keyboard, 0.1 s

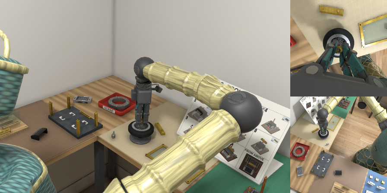R 27 712 1153, 0 100 0, 17 0 -99, 18. Camera 820, 3 47 88, 100 -6 0

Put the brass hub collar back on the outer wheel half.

> f3 x17
